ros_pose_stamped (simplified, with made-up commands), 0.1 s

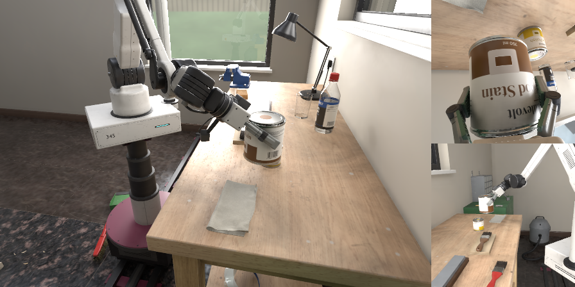R 716 220 160, 15 77 -61, -98 19 0, 106. Base. Camera 1225 -218 479, -78 43 -46, 48 87 0
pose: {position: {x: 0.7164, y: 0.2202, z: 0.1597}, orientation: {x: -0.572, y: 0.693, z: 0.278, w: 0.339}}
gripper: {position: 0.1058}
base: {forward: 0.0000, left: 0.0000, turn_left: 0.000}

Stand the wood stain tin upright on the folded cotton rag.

pose: {position: {x: 0.7414, y: 0.1641, z: 0.1607}, orientation: {x: -0.572, y: 0.693, z: 0.277, w: 0.340}}
gripper: {position: 0.0958}
base: {forward: -0.0002, left: 0.0002, turn_left: 0.000}
